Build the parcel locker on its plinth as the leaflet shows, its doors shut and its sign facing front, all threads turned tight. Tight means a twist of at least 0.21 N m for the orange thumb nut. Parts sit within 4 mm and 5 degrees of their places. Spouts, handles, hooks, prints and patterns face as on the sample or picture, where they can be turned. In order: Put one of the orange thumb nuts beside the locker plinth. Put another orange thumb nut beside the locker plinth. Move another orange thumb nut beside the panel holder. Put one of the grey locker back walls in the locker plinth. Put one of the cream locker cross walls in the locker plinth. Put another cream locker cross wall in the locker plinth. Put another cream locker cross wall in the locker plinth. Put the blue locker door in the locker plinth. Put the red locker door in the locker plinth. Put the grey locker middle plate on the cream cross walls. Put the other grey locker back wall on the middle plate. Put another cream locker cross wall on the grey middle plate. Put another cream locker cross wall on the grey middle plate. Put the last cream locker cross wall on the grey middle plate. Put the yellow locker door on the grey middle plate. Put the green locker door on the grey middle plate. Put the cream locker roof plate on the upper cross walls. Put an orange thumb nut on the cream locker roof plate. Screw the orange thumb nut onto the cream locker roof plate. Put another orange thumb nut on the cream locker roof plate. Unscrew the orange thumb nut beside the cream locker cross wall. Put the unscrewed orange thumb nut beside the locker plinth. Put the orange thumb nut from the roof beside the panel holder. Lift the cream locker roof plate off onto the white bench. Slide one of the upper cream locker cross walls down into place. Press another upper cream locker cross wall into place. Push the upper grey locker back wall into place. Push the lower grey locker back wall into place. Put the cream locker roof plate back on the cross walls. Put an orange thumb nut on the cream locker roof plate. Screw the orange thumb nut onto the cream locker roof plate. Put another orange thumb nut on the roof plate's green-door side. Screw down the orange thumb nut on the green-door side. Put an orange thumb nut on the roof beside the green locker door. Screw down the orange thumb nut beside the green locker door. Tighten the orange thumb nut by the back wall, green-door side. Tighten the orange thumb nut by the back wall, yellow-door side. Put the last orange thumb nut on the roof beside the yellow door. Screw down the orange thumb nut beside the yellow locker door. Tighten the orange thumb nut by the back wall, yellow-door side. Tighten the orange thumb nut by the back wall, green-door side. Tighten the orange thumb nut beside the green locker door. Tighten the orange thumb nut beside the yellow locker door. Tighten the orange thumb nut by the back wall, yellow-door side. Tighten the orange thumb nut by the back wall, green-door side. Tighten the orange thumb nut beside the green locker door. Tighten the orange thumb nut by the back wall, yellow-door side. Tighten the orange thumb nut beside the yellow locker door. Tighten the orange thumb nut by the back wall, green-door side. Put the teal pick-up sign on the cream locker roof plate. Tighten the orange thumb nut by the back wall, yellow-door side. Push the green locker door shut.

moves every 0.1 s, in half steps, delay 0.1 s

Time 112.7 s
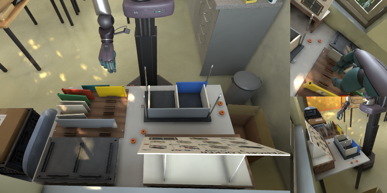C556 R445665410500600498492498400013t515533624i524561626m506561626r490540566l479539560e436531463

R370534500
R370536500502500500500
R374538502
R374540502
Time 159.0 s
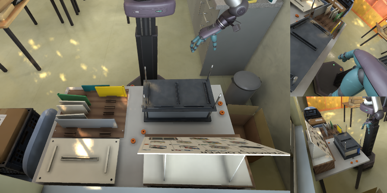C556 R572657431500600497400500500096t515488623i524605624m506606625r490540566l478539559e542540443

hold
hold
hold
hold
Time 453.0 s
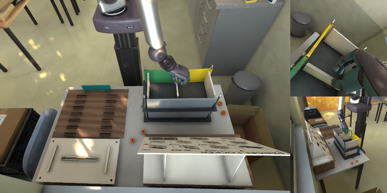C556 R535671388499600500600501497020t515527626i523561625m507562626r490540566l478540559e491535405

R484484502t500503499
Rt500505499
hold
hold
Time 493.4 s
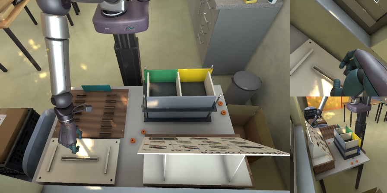C556 R411693314501600501498501400017t517525606i517569608m506543575r490540567l479539559e424569386

R452606467
R468606476
R484602484
R492578492
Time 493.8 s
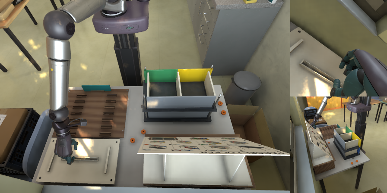C556 R403711308501600501497501400017t517525606i517569608m506543575r490540567l479539559e424591384

R498546498
hold
hold
hold
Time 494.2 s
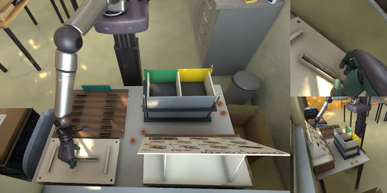C556 R403719308501600500497500400017t517525606i517569608m506543575r490540567l479539559e425598384

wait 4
R502500504
hold
hold
hold
R502510502500502500500
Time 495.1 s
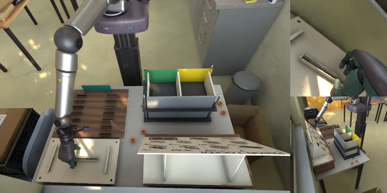C556 R403719308500600500497500400017t517525606i517569608m506543575r490540567l479539559e425598384

R504522502500504502500
R504528502
R502526502
R500524502
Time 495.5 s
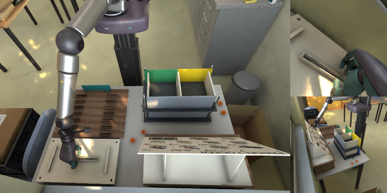C556 R403723308500600500495500400017t517525606i517569608m506543575r490540567l479539559e425602384

R500522502
R502516502
hold
hold
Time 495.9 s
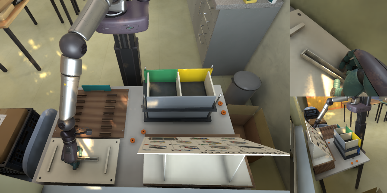C556 R403726308500600500495500400017t517525606i517569608m506543575r490540567l479539559e426605385

hold
Rt501505500i500495500
hold
Ri501495500
Ri500495500
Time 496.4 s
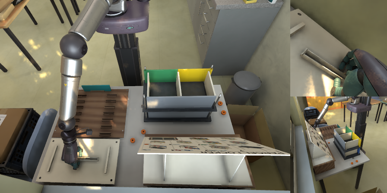C556 R403726307500600500495500400011t517529606i517565608m506543575r490540567l479539559e426606385

Rt500497500i501495500
Ri501495500
R500500504i501495500
Rt500501500i500499500
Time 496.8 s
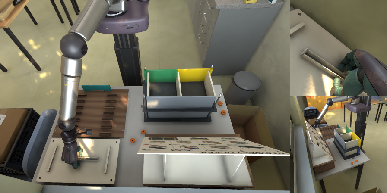C556 R403726307500600500495500400010t517526606i519559608m506543575r490540567l479539559e426606385

Rt501509497i501493496m500500498r500500498l500500499
Rt502518493i503486491m500500497r500500497l501500497
Rt502521489i504481487m500500497
Rm500500497r500500497
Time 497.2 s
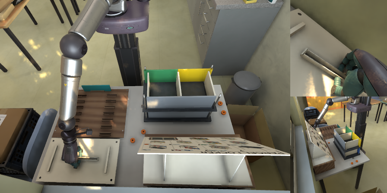C556 R403726308500600500495500400007t517530606i518559608m506543572r490540564l479539557e426606385

Rt503522488i505479486m500500497r500500497l501500498
Rm500500497r500500497l500500498
Ri505478485m500500497r500500497l500500498
R502502502m500500497r500500497l500500498
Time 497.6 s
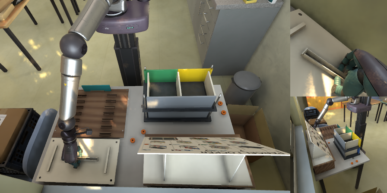C556 R403726308499600500495500400006t517531607i518560608m506543568r490540561l479539555e426606385

hold
Rm500500497r500501497l500501498
R500498502
R500490502
R502478502t502520487m500501498r499501499l500501499
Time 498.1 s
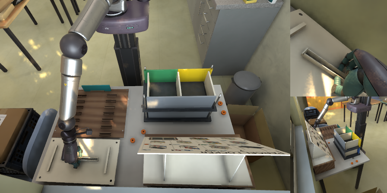C556 R403726308500600500495500400006t518531607i518560609m506544565r491541557l479540552e426605385

R502454502
R500428500
R500404502m500501499r500502499l500501499
R502388504
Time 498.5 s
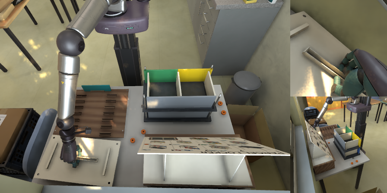C556 R403719307499600500495500400006t519531607i518560609m506545563r490541557l478541551e425595383

R504380510
R508378516e502380506
R514382528
R519386538
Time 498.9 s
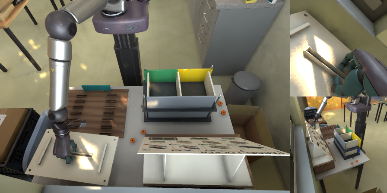C556 R404700309499600500495500400006t519532607i518560609m506545562r490543556l478542551e425575384

R525394550
R531400560
R537408573
R543416581
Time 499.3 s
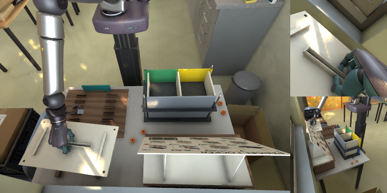C556 R407683316499600500495500400006t519532607i518560609m506545562r490543556l478542551e427555389

R547426589
R551434593
R555440595
R561444593
